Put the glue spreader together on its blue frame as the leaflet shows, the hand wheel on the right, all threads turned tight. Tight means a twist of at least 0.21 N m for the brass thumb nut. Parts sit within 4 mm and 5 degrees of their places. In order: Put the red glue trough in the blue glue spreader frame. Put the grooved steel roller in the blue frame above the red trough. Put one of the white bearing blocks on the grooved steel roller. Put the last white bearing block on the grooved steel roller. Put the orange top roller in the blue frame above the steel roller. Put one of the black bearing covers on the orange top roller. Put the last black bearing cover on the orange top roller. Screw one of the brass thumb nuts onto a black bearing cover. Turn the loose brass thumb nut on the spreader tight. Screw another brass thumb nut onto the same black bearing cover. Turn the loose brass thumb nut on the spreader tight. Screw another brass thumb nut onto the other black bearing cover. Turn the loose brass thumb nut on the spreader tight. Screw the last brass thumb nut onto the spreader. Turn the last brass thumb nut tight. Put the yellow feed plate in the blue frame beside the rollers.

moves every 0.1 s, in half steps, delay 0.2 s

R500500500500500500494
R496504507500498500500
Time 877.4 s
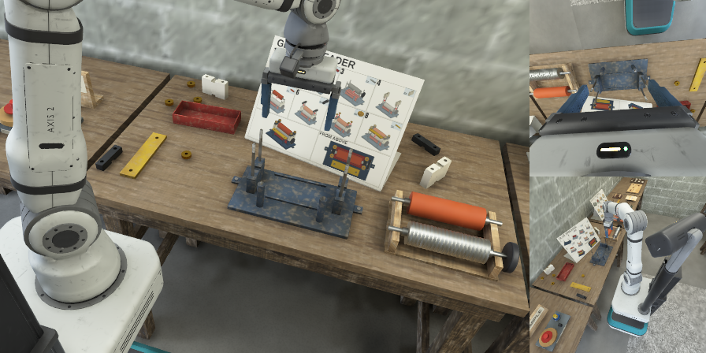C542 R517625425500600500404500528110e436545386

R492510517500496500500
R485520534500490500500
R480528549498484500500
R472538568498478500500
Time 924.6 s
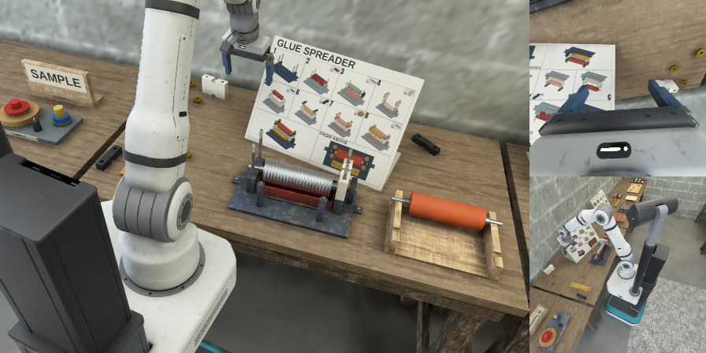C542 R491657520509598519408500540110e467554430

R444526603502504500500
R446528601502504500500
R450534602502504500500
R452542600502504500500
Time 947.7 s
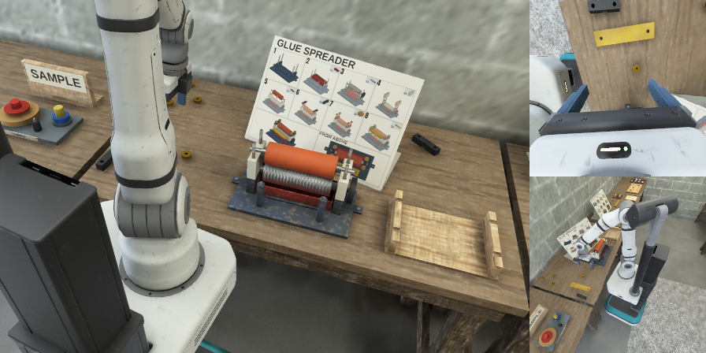C542 R444658471487599505533500595110e455544394

R382516524503502507500
R384520527503502507500
R386526525503502507500
R401544524
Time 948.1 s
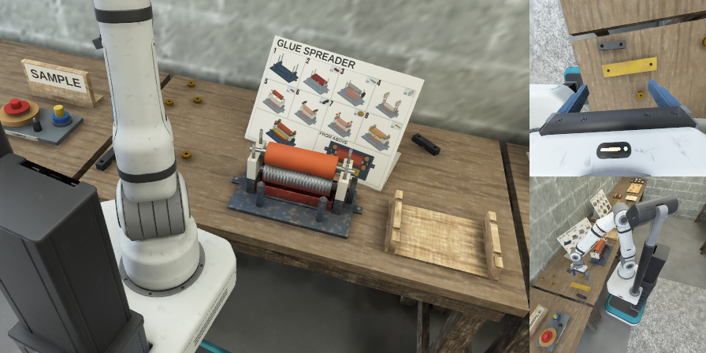C542 R420661477484598506534500594110e451545402

R420566520501502504500
R452592512
R481608504
R498602500
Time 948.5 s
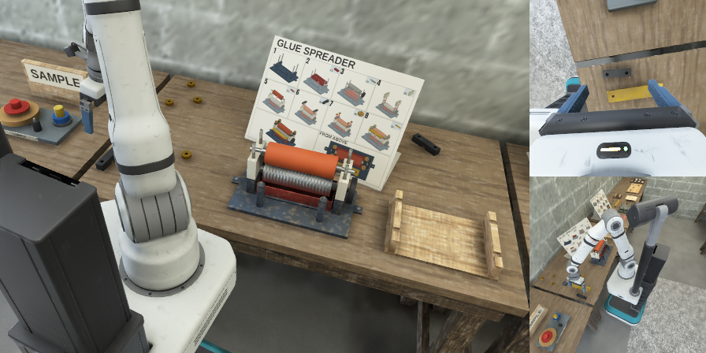C542 R401674481481598507535500594110e440550418

R502582500
R502558500
R502540500
R500522500
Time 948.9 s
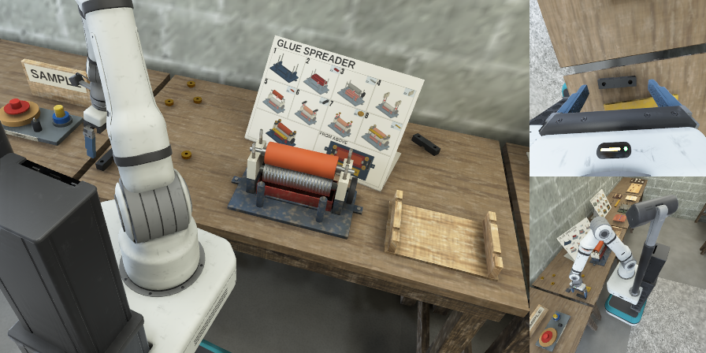C542 R401691481481598507535500594110e434556430

R500512500
hold
hold
hold
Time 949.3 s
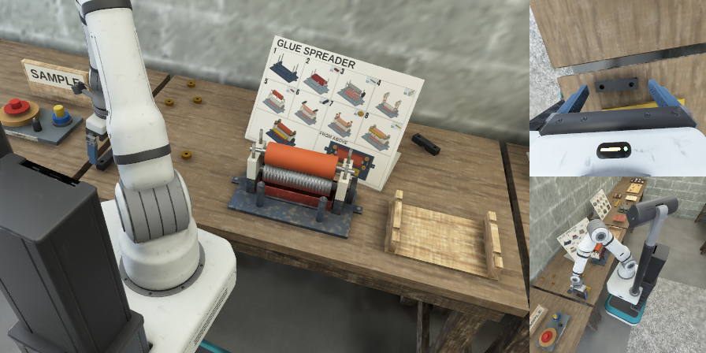C542 R401695481480598507535500594110e433558432

R500512498
R501524496
R501532494
R501528496
R500522498
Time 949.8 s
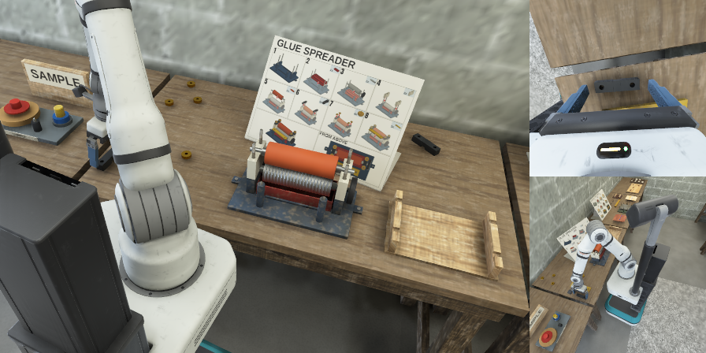C542 R401698481480598507535500594110e432560435

R500514500
hold
hold
hold
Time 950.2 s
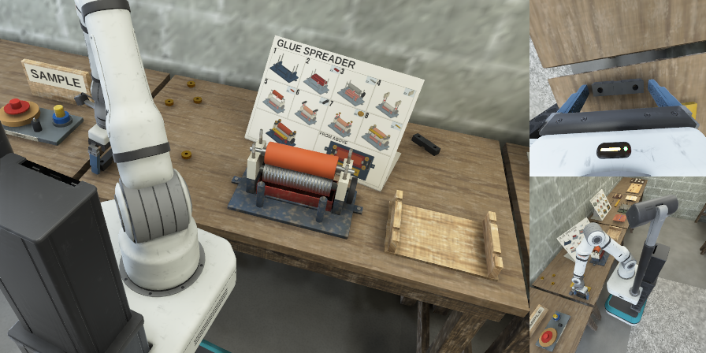C542 R401702480480598507535500594110e431561437

R500500500500500500467
hold
hold
hold
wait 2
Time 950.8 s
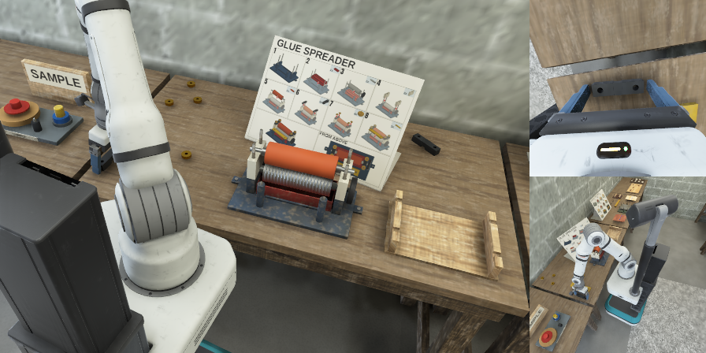C542 R401702480480598507535500594100e431562438

hold
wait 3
R500486500
R500470500
R500446500
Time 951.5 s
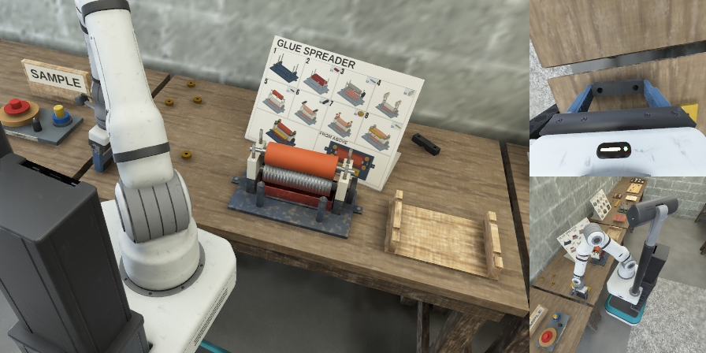C542 R401702480480598507535500594087e431561437

R500426500
R500406500
R502392498
R511390496
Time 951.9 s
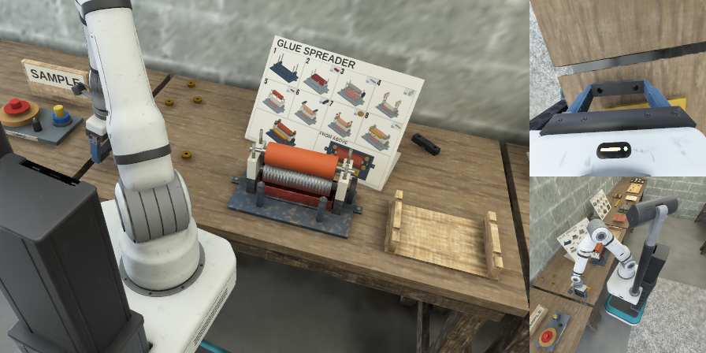C542 R401692480480598508535500594087e434556430

R524396495
R553416491500498502500
R583436485
R602452481500498500500
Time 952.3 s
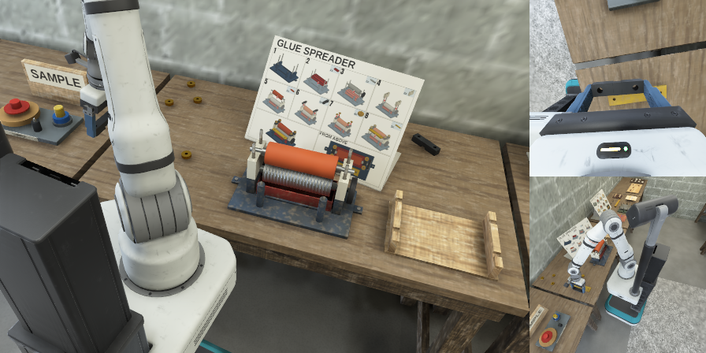C542 R403671480480598508535500594087e442548414

R606460479
R606466479498498498500
R608470480
R610474480500496500500
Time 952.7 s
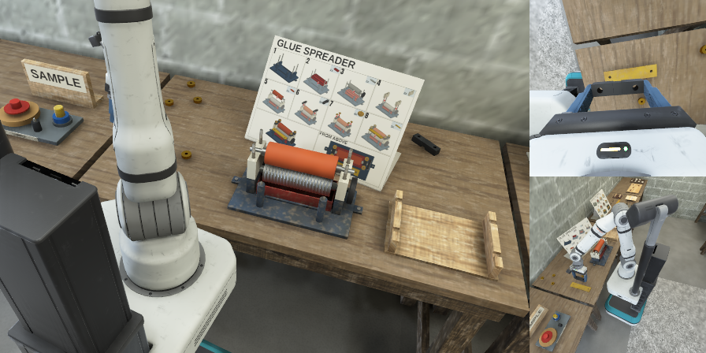C542 R422659476479597508534500594087e452544400

R610476480
R613478479
R613480479498498498500
R613482479498496498500
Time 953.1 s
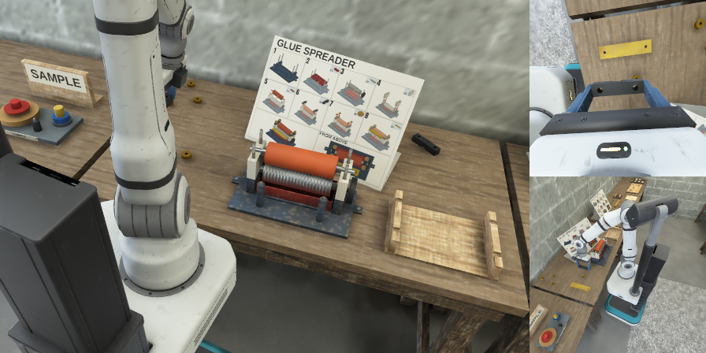C542 R447653472478597507532500595087e456543390

R612482481
R612486481500498498500
R612490481500498498500
R615496479
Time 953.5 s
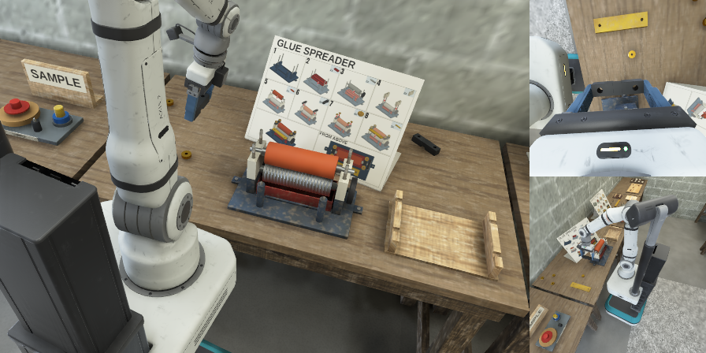C542 R470648467478597507530500595087e457543388

R612500481500498500500
R595512483
R572522489498498498500
R542528495498498498500
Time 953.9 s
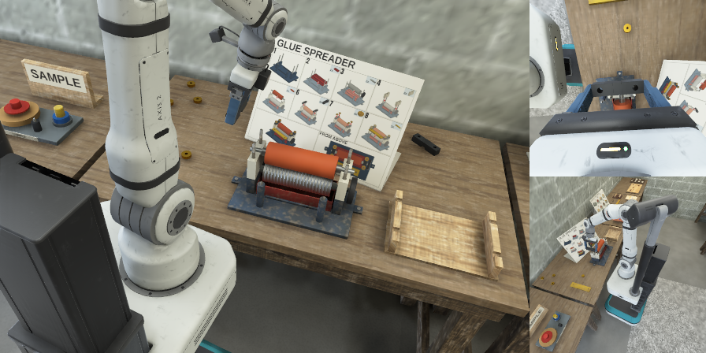C542 R490647464478597507529500596087e460543392

R519526498
R504520499
R500512500
hold
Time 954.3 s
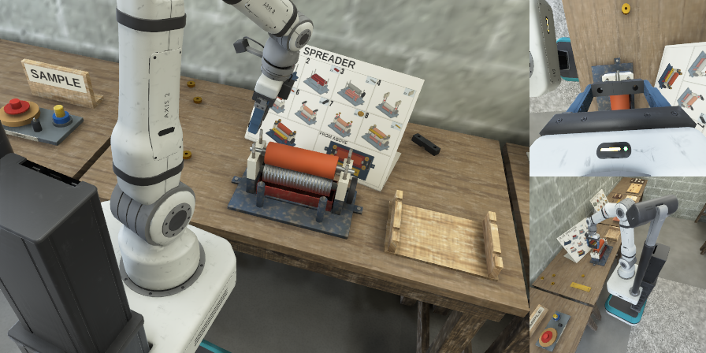C542 R500652462478597506528500596087e465544397

R500502500
hold
R500500500
hold
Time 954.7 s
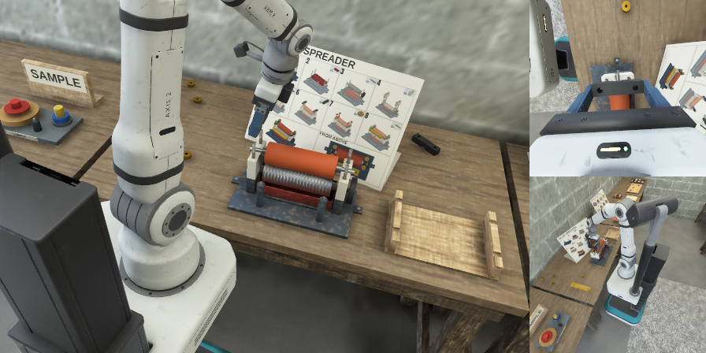C542 R500654462478597506528500596087e465544398

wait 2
R500510498
R500520498
R500528498
R500530498
R500528498
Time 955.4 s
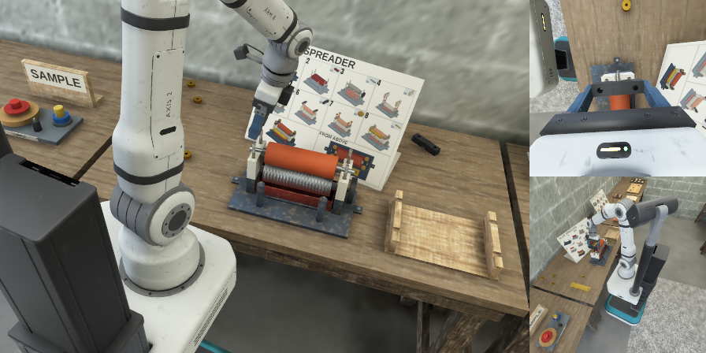C542 R500656462478597506528500596087e466545398

R500522500
R500516500
R500516500
R500518500
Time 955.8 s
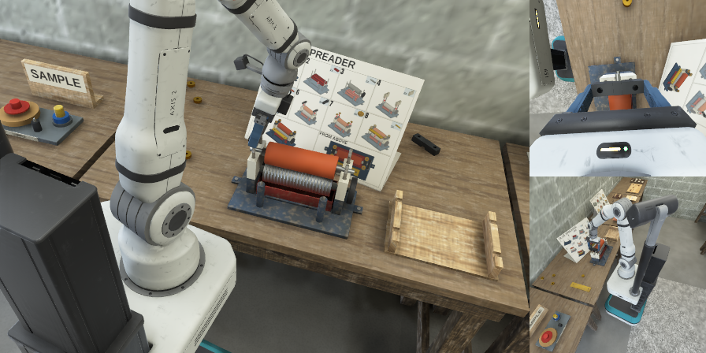C542 R500661462478597506528500596087e468545401

R500522500
R500528500
R500532500
R500528500
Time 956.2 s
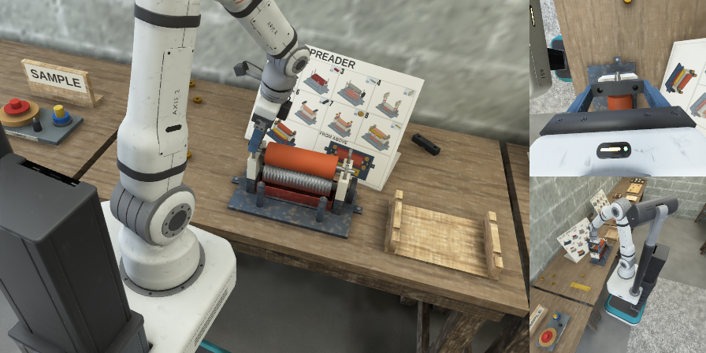C542 R500665462478597506528500596087e470546403

R500522500
R500514500
R500508500
hold
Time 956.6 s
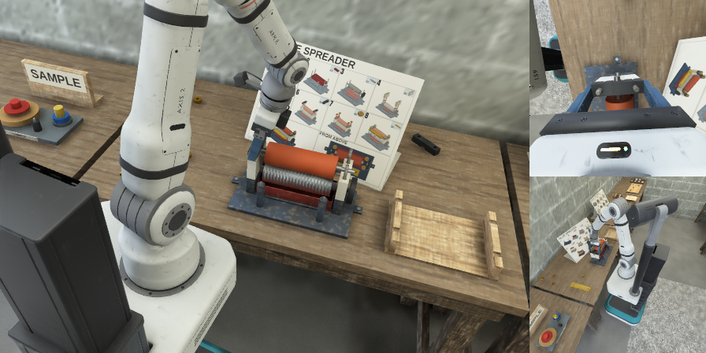C542 R500671462478597506528500596087e473547407

hold
R500502500500500500513
hold
hold
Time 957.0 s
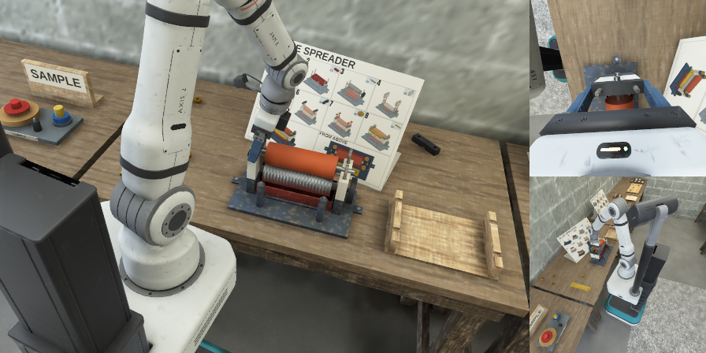C542 R500672462478597506528500596087e473547408

hold
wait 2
R500494500
R500482500e500482500
R500466500e500464502
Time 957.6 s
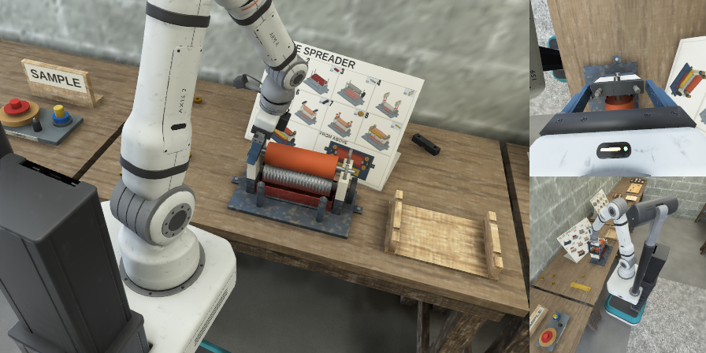C542 R500672462478597506528500596100e473547408

R500452500e500452500
R500444500e495452495
R500444500e495454495
R500452498e498456498
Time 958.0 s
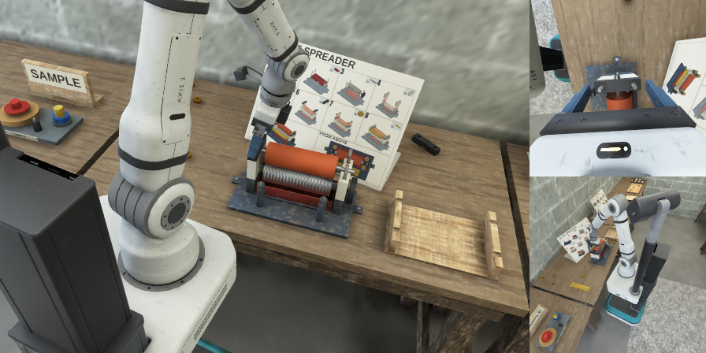C542 R500665462478597506528500596100e473539407

R500460498e502458502
R500470500e506460509
R500484500e506474509
hold
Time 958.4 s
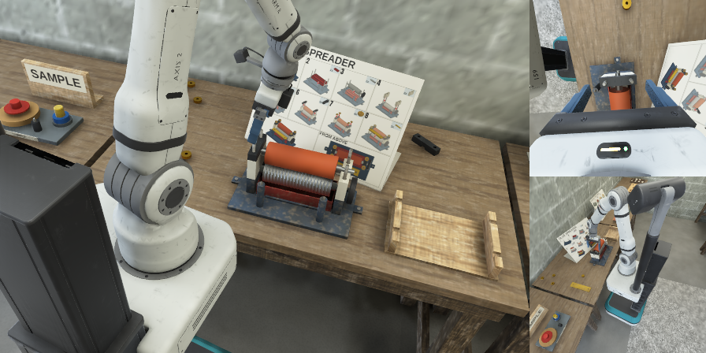C542 R500656462478597506528500596100e472532407

hold
hold
hold
hold
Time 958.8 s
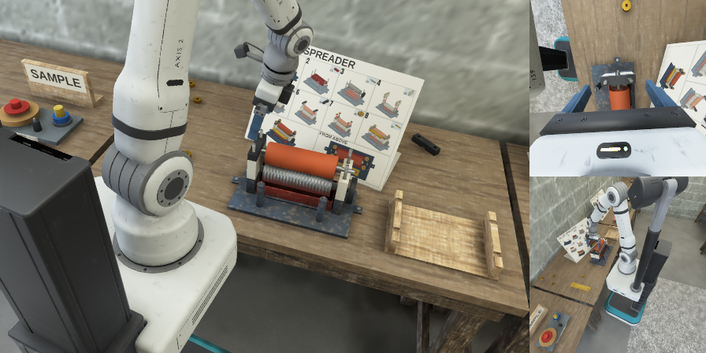C542 R500654462478597506528500596100e473529408

B500500495
B500500486
B500500472
B500500458
R502500500 B500500444
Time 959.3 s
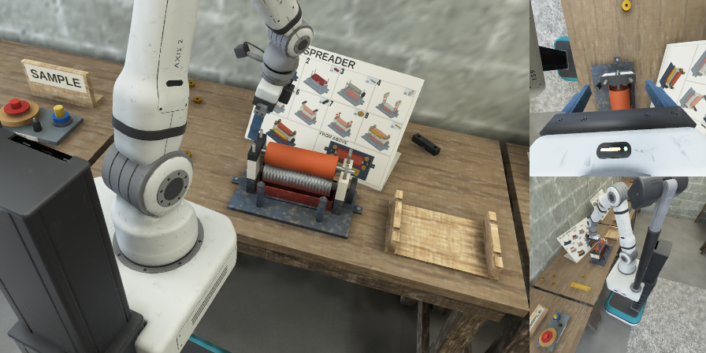C542 R501654461479597506529500596100e473529408

R502500498500502500500 B500499431
B500499419
B500499406
B500498396
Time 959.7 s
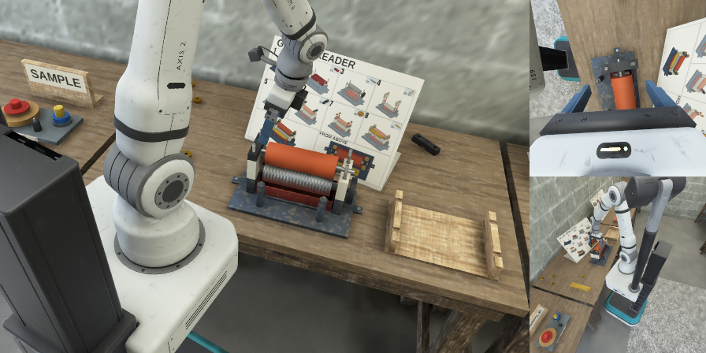C542 R509654456479597508538500592100e477529405

R500500498 B500497388
B500496381
B501495377
R502500500 B500494376
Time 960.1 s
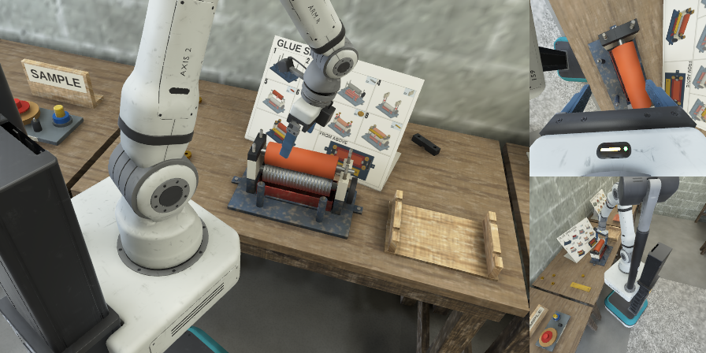C542 R523654444481597512555500583100e482529400

B500493378
B501491383
B501490388
B501489394
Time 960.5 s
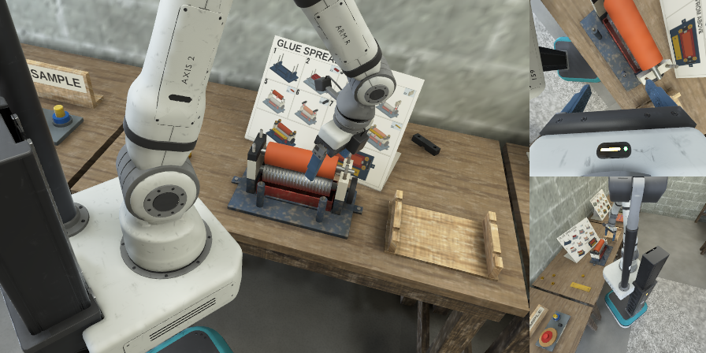C542 R538654425485597516574500568100e487529392

B502488405
B502487414
B501487425
R500500502 B500486439
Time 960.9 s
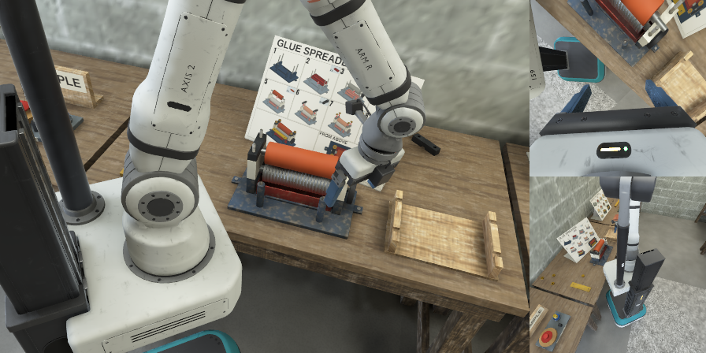C542 R547654405489597519587500550100e490529384

B500485452
B500484468
B499484483
B501484496
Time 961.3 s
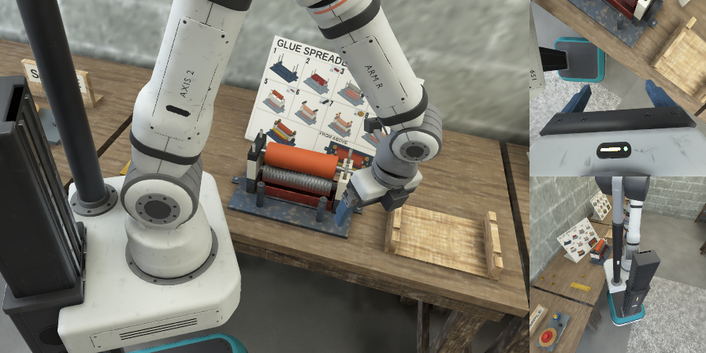C542 R550654392492597521593500538100e492529379

R497498504 B504484512
B506484532
R502500502500498500500 B509484553
R498500502 B512485573
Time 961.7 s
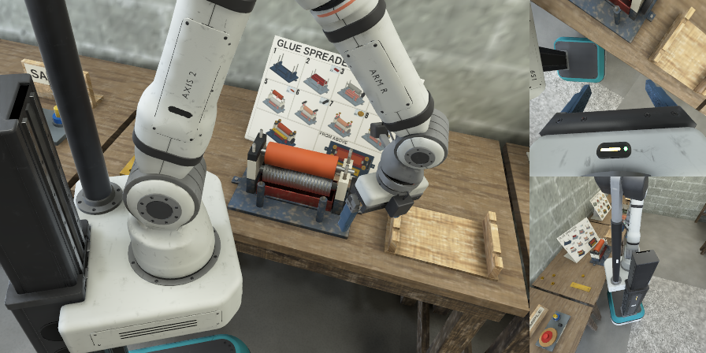C542 R552654390492597521594500535100e493529379

B515486593
R502502502 B518488611
R500500502 B520489625
B522491636
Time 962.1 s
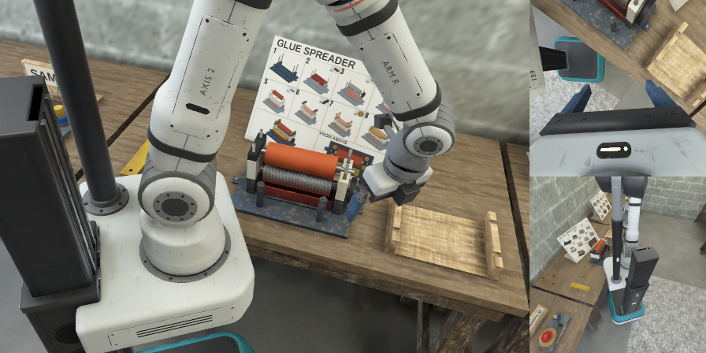C542 R556654399490597520590500543100e498529383

R499500504 B523493644
B524496649
B525498650
B525500647
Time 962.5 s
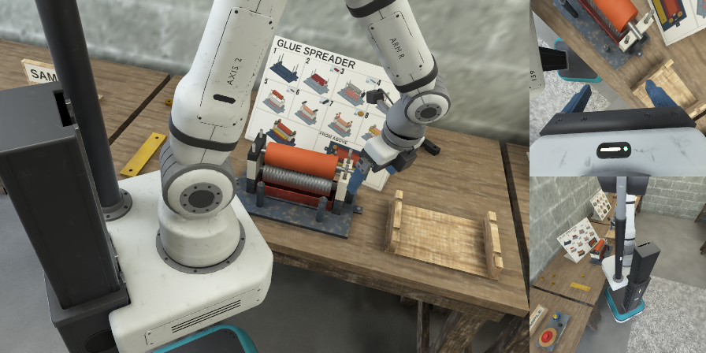C542 R557654424486597518579500562100e505529397

B524501640
B523504631
B522506617
B518506602
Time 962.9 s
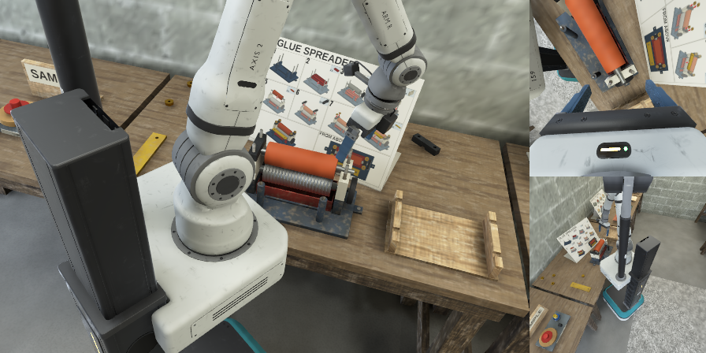C542 R552654447483597514563500578100e506529407

R501498496 B514507584
R501498494500500500500 B512510559
B508511538
R502500498 B503511523
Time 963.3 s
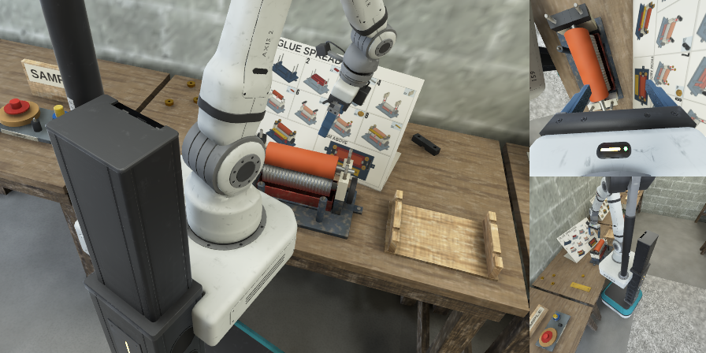C542 R541654468480597510544500590100e506529419

B501512517
B499513527
B499513545
B498513562
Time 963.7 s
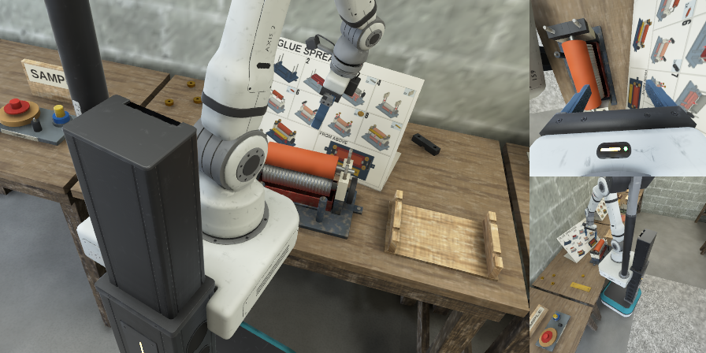C542 R538654474479597508537500593100e506529423

R498500500 B498514572
B497514571
B498516562
B499517542
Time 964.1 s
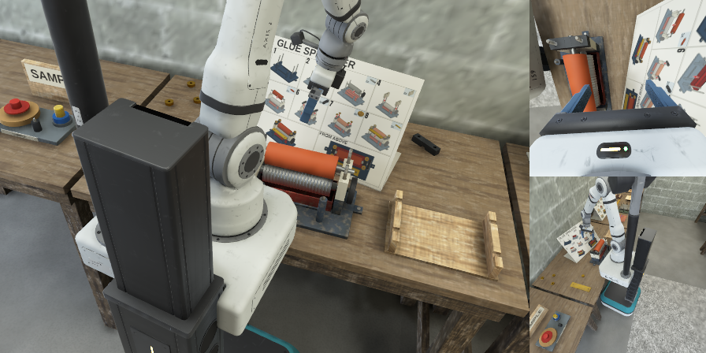C542 R529654481478597506527500596100e503529426

hold
hold
R502498498
hold
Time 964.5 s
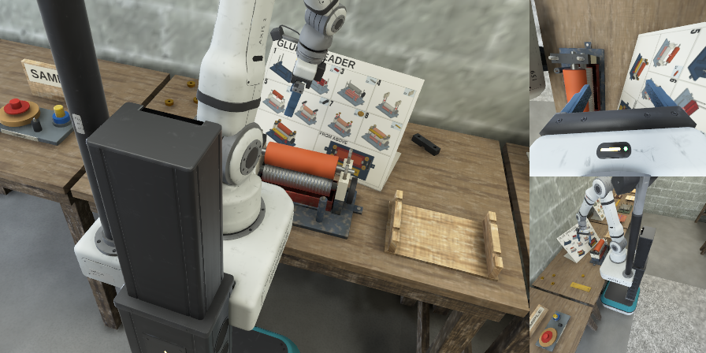C542 R520654486478598503517500599100e499529429

hold
hold
hold
hold
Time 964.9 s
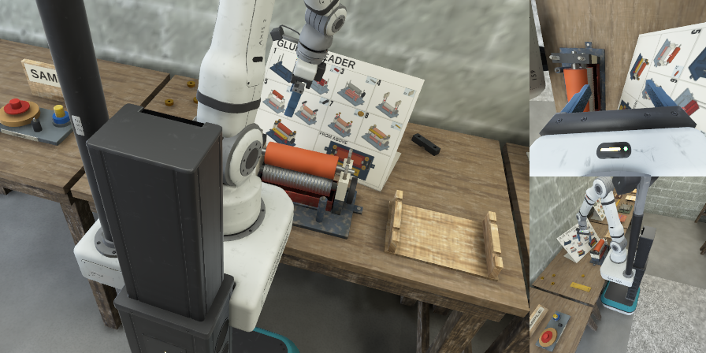C542 R520654485478597504517500599100e499529429

R500500498
hold
R504496501500500500460 B500500500
R514488501500502500460
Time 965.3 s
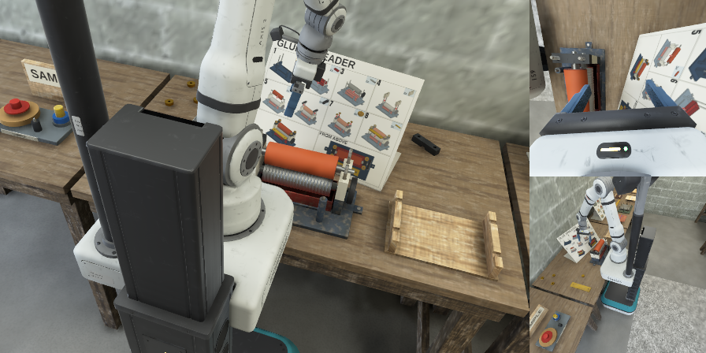C542 R520654485478597503517500599100e499529428

R531480498500504500460
R553472489500506498460
R572468478499508496462
R591468466499512496500
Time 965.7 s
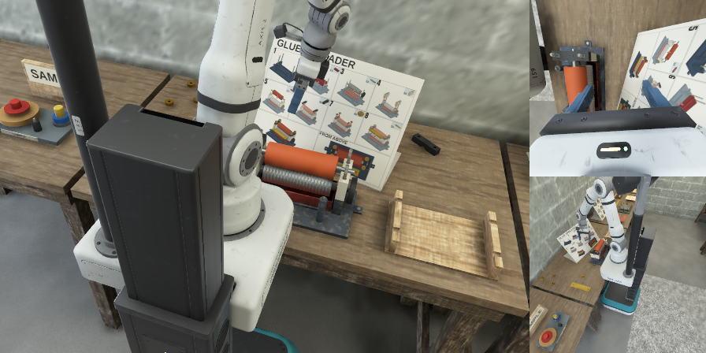C542 R522652485478597504518500598084e500529428

R601474456499514496500
R608478451499516496500
R610484452497516495500
R612490454497518495500
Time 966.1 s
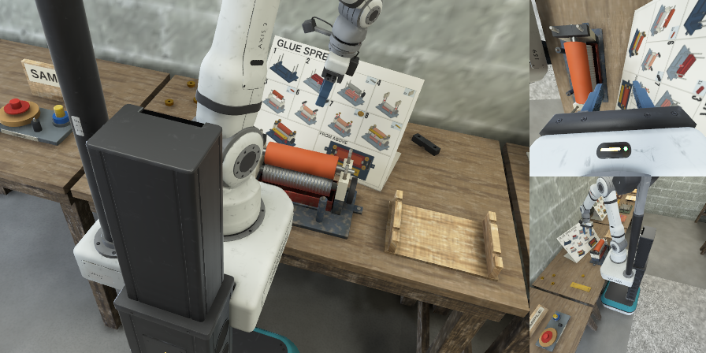C542 R543645478481598506527500596046e504529423

R615494459497518493500
R617498467497520493500
R617504478497520493500
R619510488497520493500
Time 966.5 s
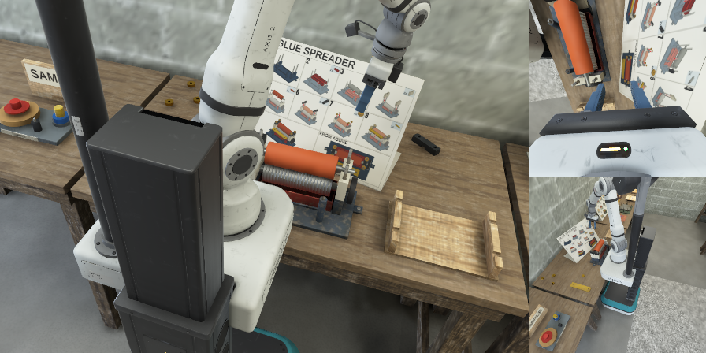C542 R566643469485599506539500592046e514531423

R620516503495520493500
R617522518495522495500
R611530534497522495500
R607538547497522493500
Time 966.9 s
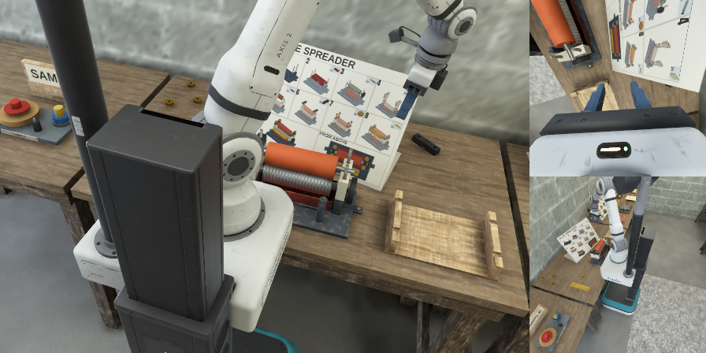C542 R587644467489599506550500586046e525536426

R598544557497520493500
R586550569495520493500
R576556575497520495500
R565564581497518495500
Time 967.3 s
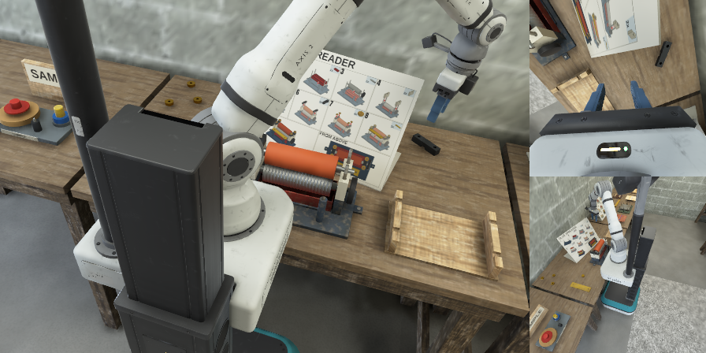C542 R609651475493600505563501578046e541548434

R556572581497518495500
R549580580497518495500
R540590574497516495500
R530600563497516495500
